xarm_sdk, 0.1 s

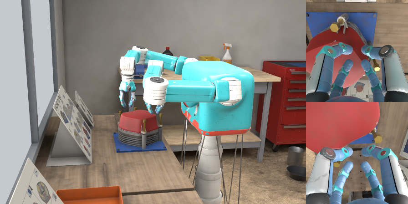R 430 -114 1003, 0 0 -100, 68 -73 0, 25, tips 0 -19 123, 19 0 123, 0 19 123, -19 0 123. L 311 12 1004, 0 0 -100, -72 69 0, 25, tips 0 19 123, 20 0 123, 0 -19 123, -20 0 123. Base. Camera 600 1528 1469, -18 -95 -26, -98 17 3
right.set_servo_cartesian([429.7, -114.3, 1002.8, -179.8, -0.1, 43.1])
right.set_gripper_position(168)
right.move_thumb(0.0, -19.3, 123.2)
right.move_index(19.4, 0.0, 123.2)
right.move_middle(0.0, 19.1, 122.7)
right.move_ring(-19.3, 0.0, 123.4)
left.set_servo_cartesian([311.3, 11.9, 1004.3, -179.8, 0.0, -134.0])
left.set_gripper_position(171)
left.move_thumb(0.0, 19.4, 123.1)
left.move_index(19.5, 0.0, 122.9)
left.move_middle(0.0, -19.3, 122.9)
left.move_ring(-19.6, 0.0, 122.9)
base.move(0.0, 0.0, 0.0)

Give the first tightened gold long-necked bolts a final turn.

right.set_servo_cartesian([419.4, -121.0, 1003.6, -179.7, 0.0, 52.1])
right.set_gripper_position(170)
right.move_thumb(0.0, -18.5, 122.9)
right.move_index(19.6, 0.0, 123.1)
right.move_middle(0.0, 18.5, 122.5)
right.move_ring(-19.0, 0.0, 122.7)
left.set_servo_cartesian([321.8, 22.4, 1005.0, -179.9, 0.0, -125.0])
left.set_gripper_position(173)
left.move_thumb(0.0, 19.3, 122.8)
left.move_index(19.1, 0.0, 122.8)
left.move_middle(0.0, -19.6, 122.7)
left.move_ring(-19.8, 0.0, 122.9)
